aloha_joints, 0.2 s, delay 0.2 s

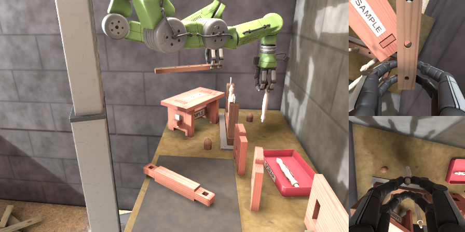R joints -19 20 55 23 138 122 -104, 592 -26 203, 0 0 -100, -16 -99 0, 12, tips 18 -12 146, 18 16 146, -18 6 145, -18 -3 146. L joints 5 -25 88 52 116 153 19, 469 231 257, 0 0 -100, 4 100 0, 31, tips 18 23 146, 18 -23 146, -18 -23 146, -18 23 146. Torso joints 826. Base. Camera -31 -977 534, 22 90 -39, 97 -25 -2
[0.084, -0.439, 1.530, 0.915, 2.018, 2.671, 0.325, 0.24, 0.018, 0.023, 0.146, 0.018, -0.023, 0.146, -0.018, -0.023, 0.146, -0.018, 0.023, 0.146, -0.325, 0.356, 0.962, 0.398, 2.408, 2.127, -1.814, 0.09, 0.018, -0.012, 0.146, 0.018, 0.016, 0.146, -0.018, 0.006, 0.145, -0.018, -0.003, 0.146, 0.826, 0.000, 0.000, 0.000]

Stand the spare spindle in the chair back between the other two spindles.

[0.083, -0.434, 1.534, 0.903, 2.013, 2.675, 0.322, 0.13, 0.018, -0.015, 0.124, 0.018, 0.029, 0.109, -0.019, 0.030, 0.107, -0.019, -0.029, 0.108, -0.394, 0.206, 1.024, 0.576, 2.305, 2.286, -1.173, 0.00, 0.018, 0.026, 0.118, 0.018, -0.035, 0.104, -0.018, -0.042, 0.099, -0.018, 0.045, 0.097, 0.826, 0.000, 0.000, 0.000]
